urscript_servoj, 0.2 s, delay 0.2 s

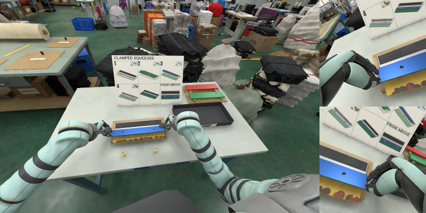R joints 13 16 -12 133 48 -123 98, 422 -179 68, 7 33 -94, 90 -43 -9, 6, tips 12 30 104, 18 49 105, 3 48 105. L joints 39 36 -38 118 59 -100 101, 472 83 68, -6 -33 -94, -99 -7 9, 6, tips 12 -31 104, 18 -49 105, 4 -49 105. Torso joints 240. Base. Camera 140 -28 565, 63 -25 -73, -32 -95 4
servoj([0.2281, 0.2787, -0.2126, 2.3186, 0.8301, -2.1495, 1.7139]) # right
rq_move(237) # right
set_thumb([0.012, 0.030, 0.104]) # right
set_index([0.018, 0.049, 0.105]) # right
set_middle([0.003, 0.048, 0.105]) # right
servoj([0.6734, 0.6226, -0.6626, 2.0509, 1.0275, -1.7376, 1.7696]) # left
rq_move(238) # left
set_thumb([0.012, -0.031, 0.104]) # left
set_index([0.018, -0.049, 0.105]) # left
set_middle([0.004, -0.049, 0.105]) # left
set_torso([0.240])
set_base([0.000, 0.000, 0.0000])

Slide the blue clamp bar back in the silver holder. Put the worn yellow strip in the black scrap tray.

servoj([0.2326, 0.2719, -0.2094, 2.3233, 0.8404, -2.1630, 1.7173]) # right
rq_move(233) # right
set_thumb([0.015, 0.029, 0.105]) # right
set_index([0.017, 0.049, 0.105]) # right
set_middle([0.004, 0.049, 0.105]) # right
servoj([0.6783, 0.6207, -0.6624, 2.0547, 1.0366, -1.7429, 1.7727]) # left
rq_move(237) # left
set_thumb([0.015, -0.030, 0.105]) # left
set_index([0.018, -0.048, 0.105]) # left
set_middle([0.004, -0.048, 0.105]) # left
set_base([0.000, 0.000, 0.0005])
